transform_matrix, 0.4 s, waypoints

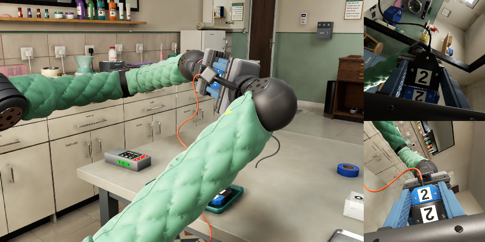R 656 386 278, -74 67 8, 20 11 97, 44. L 680 419 270, 76 -65 -6, 18 11 98, 52. Camera 942 -304 378, -45 85 -26, 88 47 1
right matrix: -0.645 0.200 -0.737 0.656 -0.733 0.110 0.671 0.386 0.215 0.974 0.076 0.278; gripper: 0.044
left matrix: 0.629 0.176 0.757 0.680 0.752 0.109 -0.650 0.419 -0.197 0.978 -0.064 0.270; gripper: 0.052

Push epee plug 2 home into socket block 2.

right matrix: -0.649 0.202 -0.734 0.658 -0.729 0.111 0.675 0.384 0.217 0.973 0.075 0.276; gripper: 0.034
left matrix: 0.632 0.179 0.754 0.679 0.749 0.107 -0.654 0.416 -0.197 0.978 -0.067 0.270; gripper: 0.042
